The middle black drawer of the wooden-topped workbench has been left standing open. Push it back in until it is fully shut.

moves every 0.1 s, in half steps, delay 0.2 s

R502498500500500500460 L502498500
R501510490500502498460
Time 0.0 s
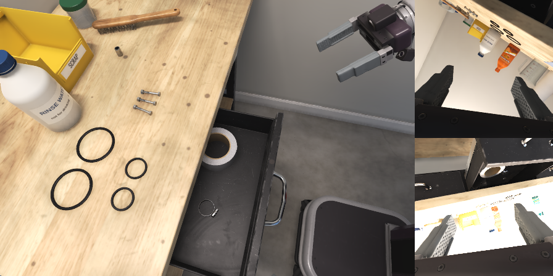C563 R556605347416550480515487402094e607508357 L504597235430507572436539434094e548524195

R501528476501506496460
R501548460503508492460
R501562448503510488460
R502570440504512486486
R502572440504514486500
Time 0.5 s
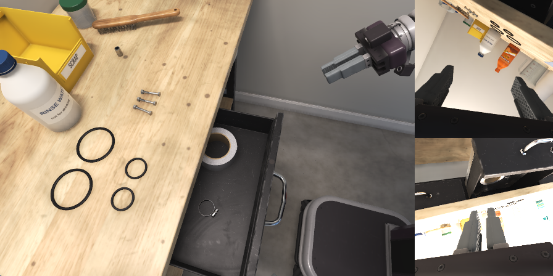C563 R555614340418555486509488401000e599515353 L504597235430507571436539434094e548524195

R500574439506514487500 L502498498
R499574441506514485500
R495574445504514484500
R490574448504516484500
R484576452504516484500
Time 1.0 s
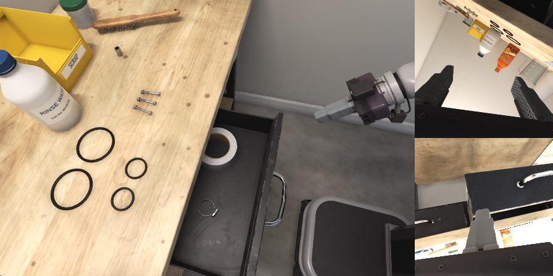C563 R553637323425566499494491401000e581532333 L504597235430507571436539434094e548524195

R475576457506518483500
R468572468506518483500
R462562481504518482500
R463546493502514484500
R468530500502510488500
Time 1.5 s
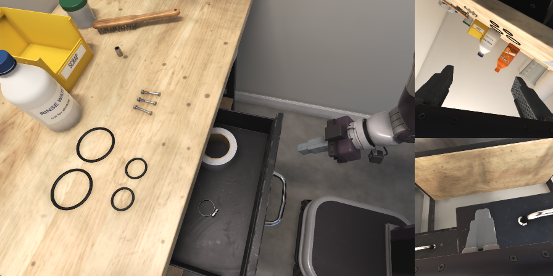C563 R546655314435575512479498402000e572544307 L504597235430507571436539434094e549524195

R479516503501508492500
R494504503
hold
hold
hold
